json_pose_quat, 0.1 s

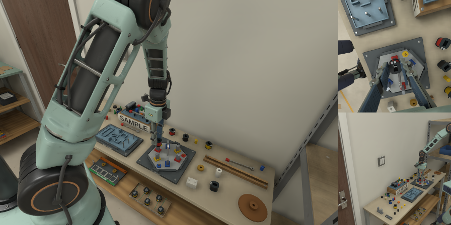R 398 171 933, 0 0 -100, 93 37 0, 29. Base. Camera 58 -297 1467, 54 63 -56, 78 -62 6
{"arm": {"position": [0.398, 0.171, 0.933], "rotation": [0.000, -0.561, -0.828, 0.001], "gripper": 0.029}, "base": [0.000, 0.000, 0.000]}

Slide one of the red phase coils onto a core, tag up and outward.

{"arm": {"position": [0.399, 0.170, 0.929], "rotation": [0.000, -0.562, -0.827, 0.001], "gripper": 0.023}}
